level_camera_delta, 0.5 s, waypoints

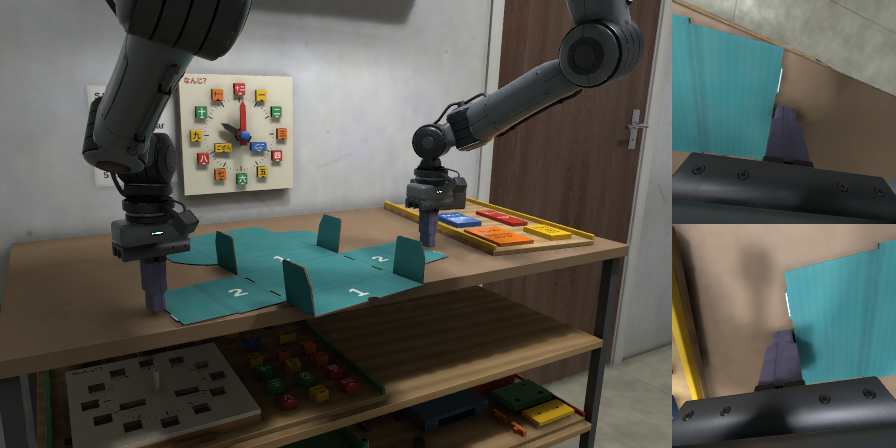R 198 294 1107, 0 100 0, -78 0 -63, 0. L -260 294 742, 0 100 0, -78 0 -63, 0. Base. Camera 314, 0 23 97, 100 -1 0

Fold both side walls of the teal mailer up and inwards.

R485479491488499514501 L514481512512500486501 B500500500
